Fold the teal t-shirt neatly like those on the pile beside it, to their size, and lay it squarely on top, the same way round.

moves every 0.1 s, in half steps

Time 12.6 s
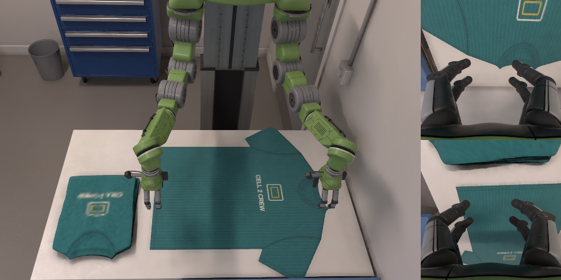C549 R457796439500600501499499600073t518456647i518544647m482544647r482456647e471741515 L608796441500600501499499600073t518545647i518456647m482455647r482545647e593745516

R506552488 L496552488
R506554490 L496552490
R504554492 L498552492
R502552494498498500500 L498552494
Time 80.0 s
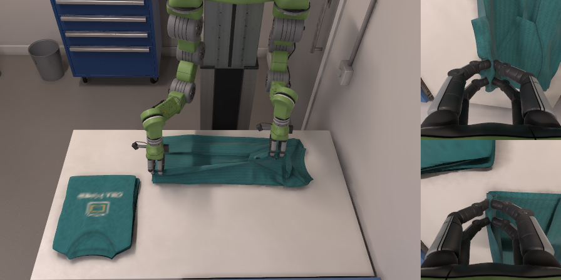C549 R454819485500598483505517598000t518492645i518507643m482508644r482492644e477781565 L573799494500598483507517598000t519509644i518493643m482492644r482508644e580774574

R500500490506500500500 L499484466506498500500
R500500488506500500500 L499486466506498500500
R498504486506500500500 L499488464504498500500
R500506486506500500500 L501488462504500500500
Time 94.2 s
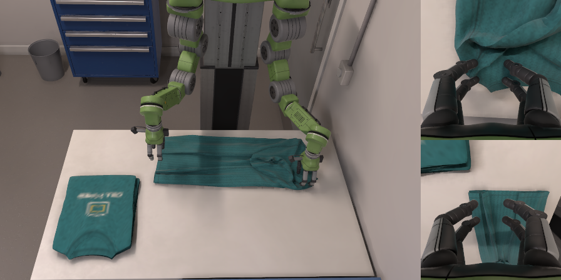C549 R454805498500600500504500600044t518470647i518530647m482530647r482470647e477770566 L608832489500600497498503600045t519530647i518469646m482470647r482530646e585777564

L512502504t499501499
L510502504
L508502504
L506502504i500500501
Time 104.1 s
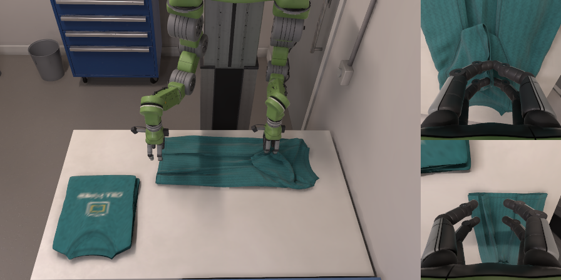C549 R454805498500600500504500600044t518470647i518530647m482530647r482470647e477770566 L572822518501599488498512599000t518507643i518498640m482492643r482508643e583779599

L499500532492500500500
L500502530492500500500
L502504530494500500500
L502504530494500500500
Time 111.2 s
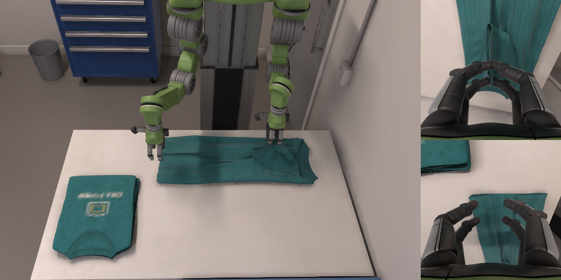C549 R454805498500600500504500600044t518470647i518530647m482530647r482470647e477770566 L573802512500599483498517599000t518507643i518498640m482492643r482508643e582775592

L501474462504500500500e493474454
L501474462
L501476460502500500500
L501480460504500500500
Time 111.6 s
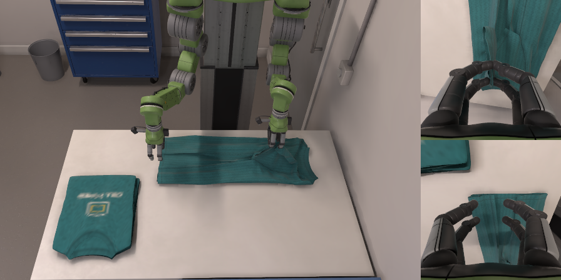C549 R454805498500600500504500600044t518470647i518530647m482530647r482470647e477770566 L572797503500599486498514599000t518507643i518498640m482492643r482508643e580770581

L503478458504500500500
L503480458504500500500
L501480458504500500500
L501480456504500500500
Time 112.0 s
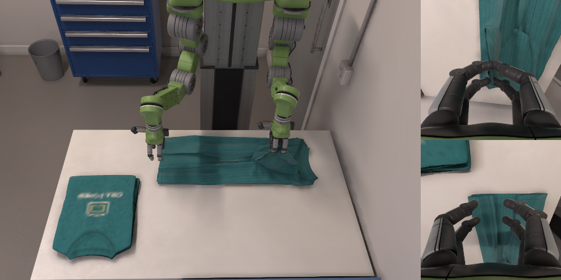C549 R454805498500600500504500600044t518470647i518530647m482530647r482470647e477770566 L573794495500599490498510599000t518507643i518498640m482492643r482508643e579765570

L501482456504500500500
L501484456
L501488456502500500500
L503494458504500500500
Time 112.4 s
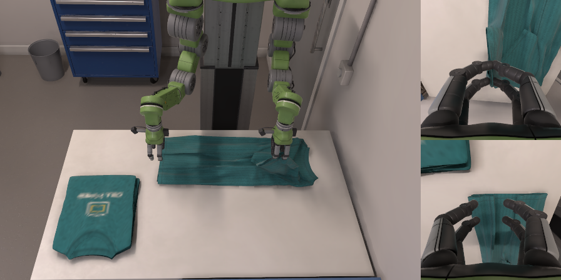C549 R454805498500600500504500600044t518470647i518530647m482530647r482470647e478770566 L573790484500600494498506600000t518507643i518498640m482492643r482508643e578760559

L503500458504500500500
L501508456504500500500
L501514460506500500500
L501516466504500500500
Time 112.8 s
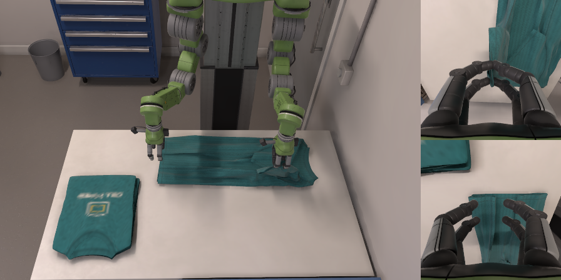C549 R454805498500600500504500600044t518470647i518530647m482530647r482470647e478770566 L573792476500600498498502600000t518507643i518498640m482492643r482508643e578758548

L500512482502500500500
L502506498
L502498518494500500500
L501492534490500500500
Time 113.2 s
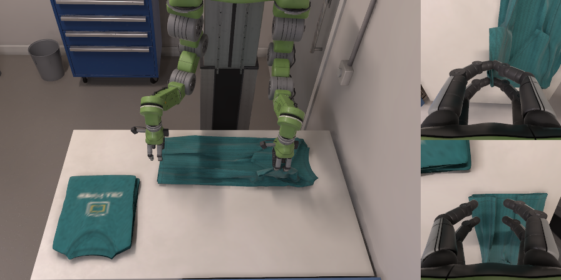C549 R454805498500600500504500600044t518470647i518530647m482530647r482470647e478770566 L573794475500600497498503600000t518507643i518498640m482492643r482508643e578760547

L499490544490500500500
L499492548490500500500
L501502548492500500500
L501510546494500500500
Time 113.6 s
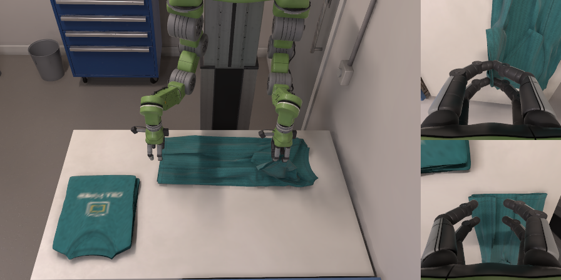C549 R454805498500600500504500600044t518470647i518530647m482530647r482470647e478770566 L573793485500599490498510599000t518507643i518498640m482492643r482508643e578764559

L501518544494500500500
L499522544494500500500
L499526544494500500500
L499526544494500500500
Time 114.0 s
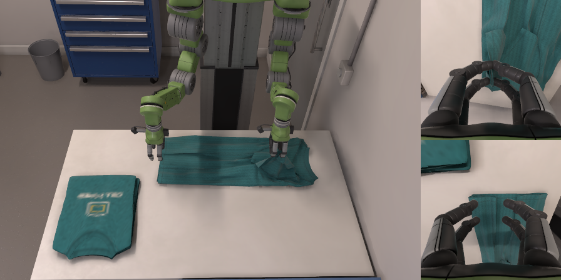C549 R454805498500600500504500600044t518470647i518530647m482530647r482470647e477770566 L573797492500599485498515599000t518507643i518498640m482492643r482508643e579771570

L501528544494500500500
L501528542494500500500
L499528538494500500500t500502503i500494506m500494503r500506503
L499528538496500500500
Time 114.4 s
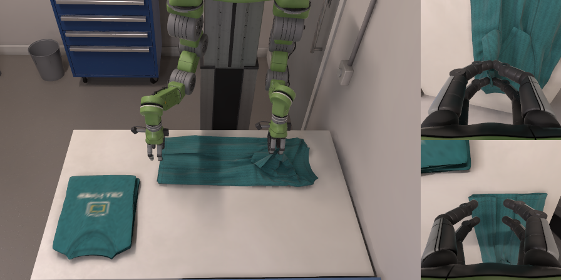C549 R454805498500600500504500600044t518470647i518530647m482530647r482470647e477770566 L573804502500598480498520598000t518509646i518496643m482491645r482509645e580777581

L499530538496500500500t500500502i500496504
L499530536496500500500t500496500i500501502
L502520524496500500500t500495500i500503501
Lt500495500i500504500
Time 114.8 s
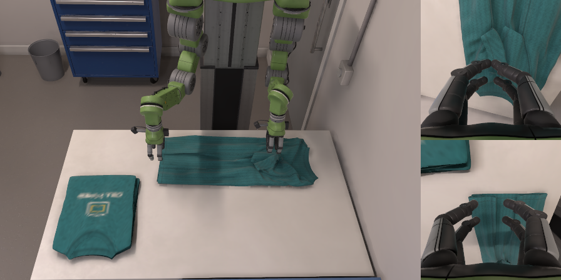C549 R454805498500600500504500600044t518470647i518530647m482530647r482470647e477770566 L573809507501597477498523597000t518507647i518493647m482487646r482513646e582781591

L500500502t500494499i500506499
Lt500495498i500507497m500504499r500496499
Lt500495497i500508496m500506498r500495498
hold
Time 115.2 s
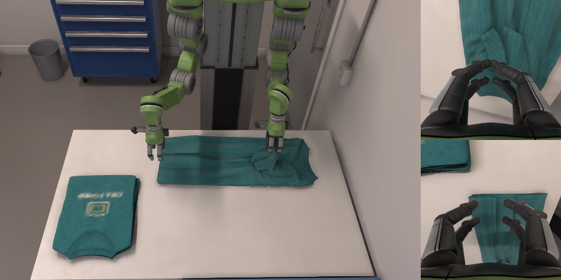C549 R454805498500600500504500600044t518470647i518530647m482530647r482470647e477770566 L573809507501597477498523597000t518506647i518494647m482491645r482510645e582781591

hold
Li500507497m500501500r500499500
R502498502500502500500 Li500506497
L498500502500502500500t500496498
R504500500500506500500 L496498504500506500500
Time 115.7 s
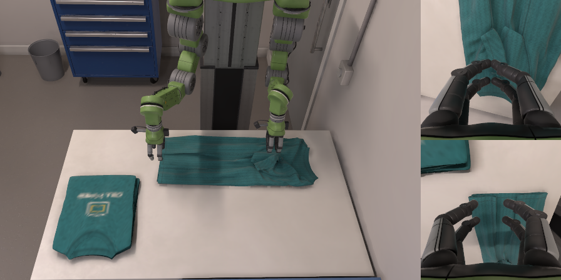C549 R454805498500600500504500600044t518470647i518530647m482530647r482470647e477770566 L573809507500597477498523597000t518506647i518494647m482492645r482509645e582781591

R506500498500508500500e502496500 L492498504500510498500
R508498498500512500500e502494502 L490498506500512498500
R510498498500514500500e502494500 L488498506500514498500i500505498e502498504
R510498496500518500500e502498500 L484498506502518498500t500499498i500503498e502504498
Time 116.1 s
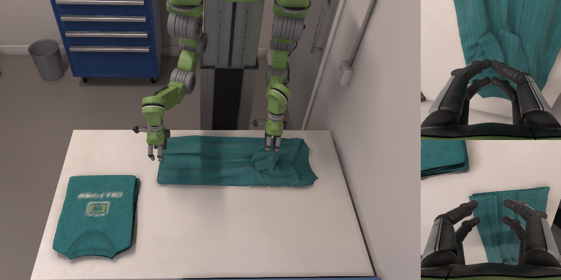C549 R455805497500600500513500599044t518470647i518530647m482530647r482470647e478769566 L571809508500597477507523597000t518506647i518494647m482492645r482509645e582780591

R512498496500522500500 L480496506502522498500t500503499i500497499m500498501r500501501e502500496
R516498494500524500500 L478496508502526498500t500506500i500494500m500497502r500502502
R518498494498526500500t500501500i500499500r500501500 L476498510502528498500t500506501i500493501m500497502r500503502
R518498492498530500500 L474498510502530496500t500504500
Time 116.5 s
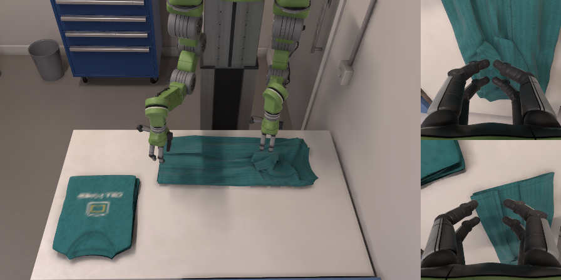C549 R458805496500600499530501596044t518470647i518530647m482530647r482470647e478769565 L566808509498598479525521595007t518512647i518489647m482490646r482511646e583780591

R520498492500532498500m500499500 L472496510502532496500i500497500m500498500r500502500
R520498492500534500500 L470496512502534498500i500499500m500498500
R520498492500534500500 L468496511502536498500t500501500i500499500m500497500r500502500
R520498492500534500500 L468496509502536496500m500498500
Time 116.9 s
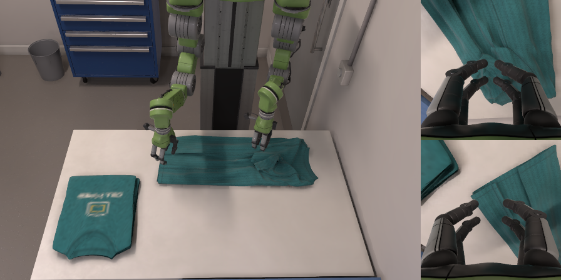C549 R462805494500600500552501585042t518471647i518529647m482529647r482471647e478770564 L559808511495598481548519586011t518513646i518487647m482488647r482513646e584778590

R520498492500534498500i500499500r500501500 L470496510502534496500t500502500i500498500m500498500r500502500
R522498492500534498500 L470496512502534496500t500501500i500499500
R522498492500534500500 L468496511502534496500t500501500i500499500m500498500r500502500
R520498492500534500500 L468496509504534496500i500499500
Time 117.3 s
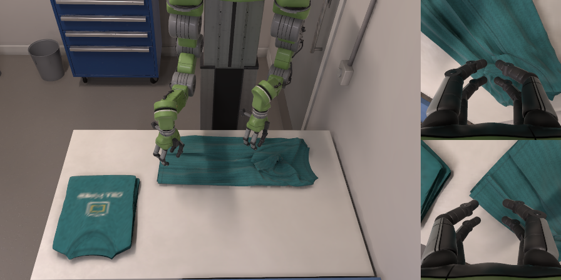C549 R467804492500600500572500570042t518471647i518529647m482529647r482471647e479770563 L552807513495599484569515571014t518515646i518485647m482486647r482514647e584777588

R520498492500534500500t500501500i500499500m500499500 L468496509504536498500t500502500i500498500m500498500r500502500
R520498492500534500500r500501500 L470496512502536498500
R522498492498534500500 L470496512502534498500t500502500i500498500m500498500r500502500
R522498492498534498500 L470496512502534496500
